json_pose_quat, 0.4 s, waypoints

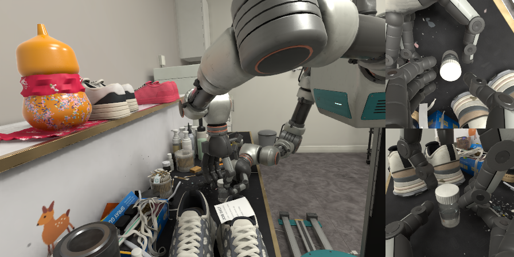R 479 174 37, 42 89 -17, 91 -42 0, 48, tips 0 -34 145, 23 102 129, 0 32 147, -23 102 129. L 488 185 72, 0 0 -100, -64 77 0, 42, tips 0 31 145, 23 -29 147, 0 -29 147, -23 -29 146. Camera 428 777 373, 21 -95 -22, -98 -20 -8
{"right": {"position": [0.479, 0.174, 0.037], "rotation": [0.345, -0.645, -0.412, -0.544], "gripper": 0.048, "thumb": [0.000, -0.034, 0.145], "index": [0.023, 0.102, 0.129], "middle": [0.000, 0.032, 0.147], "ring": [-0.023, 0.102, 0.129]}, "left": {"position": [0.488, 0.185, 0.072], "rotation": [0.001, 0.343, -0.939, -0.001], "gripper": 0.042, "thumb": [0.000, 0.031, 0.145], "index": [0.023, -0.029, 0.147], "middle": [0.000, -0.029, 0.147], "ring": [-0.023, -0.029, 0.146]}}

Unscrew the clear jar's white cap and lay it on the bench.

{"right": {"position": [0.480, 0.173, 0.037], "rotation": [0.344, -0.645, -0.412, -0.543], "gripper": 0.037, "thumb": [0.000, -0.029, 0.145], "middle": [0.000, 0.026, 0.147]}, "left": {"position": [0.487, 0.187, 0.070], "gripper": 0.032, "thumb": [0.000, 0.026, 0.145], "index": [0.023, -0.024, 0.147], "middle": [0.000, -0.024, 0.147], "ring": [-0.023, -0.024, 0.146]}}
